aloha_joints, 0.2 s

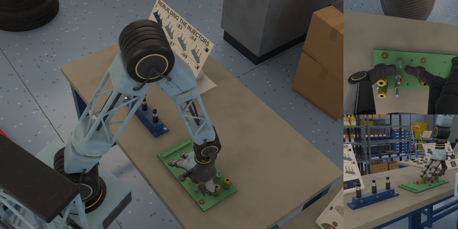R joints 44 23 7 139 4 20 -115, 391 -238 55, 1 7 -100, 29 95 7, 17, tips 0 -22 158, 30 124 157, 0 19 160, -30 125 156. Torso joints 523. Camera -392 -682 1434, 54 39 -74, 58 -81 0
[0.771, 0.399, 0.114, 2.430, 0.063, 0.350, -2.000, 0.11, 0.000, -0.022, 0.158, 0.030, 0.124, 0.157, 0.000, 0.019, 0.160, -0.030, 0.125, 0.156, 0.523]

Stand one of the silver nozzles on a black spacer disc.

[0.770, 0.425, 0.113, 2.433, 0.061, 0.319, -1.999, 0.12, 0.000, -0.022, 0.158, 0.030, 0.124, 0.157, 0.000, 0.019, 0.160, -0.030, 0.125, 0.156, 0.523]
